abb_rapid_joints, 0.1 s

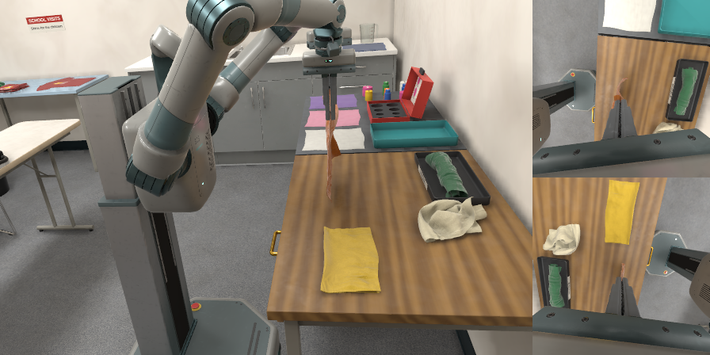R joints 148 16 -122 97 -33 74 -32, 501 -26 1141, 0 10 -99, -100 0 0, 2. L joints 133 41 -97 101 126 -104 -13, 500 225 1160, 0 0 -100, 97 24 0, 2. Torso joints 573. Base. Camera 519 -1170 1497, -16 89 -42, 99 14 -9
T_ROB_R: MoveAbsJ [148.1,16.1,-122.2,97.1,-32.5,74.3,-31.8], vmax, fine, tool0;
T_ROB_R: g_MoveTo 2.0;
T_ROB_L: MoveAbsJ [132.7,41.3,-96.8,101.5,125.9,-104.4,-13.1], vmax, fine, tool0;
T_ROB_L: g_MoveTo 2.0;
Set_torso [573.2];
Set_base [0.0,0.0,0.0];

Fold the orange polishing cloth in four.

T_ROB_R: MoveAbsJ [149.1,12.8,-122.1,94.4,-32.2,78.8,-31.4], vmax, fine, tool0;
T_ROB_R: g_MoveTo 0.2;
T_ROB_L: MoveAbsJ [131.2,42.9,-95.0,102.9,125.0,-105.4,-21.0], vmax, fine, tool0;
T_ROB_L: g_MoveTo 2.7;
Set_base [0.0,-0.1,0.0];
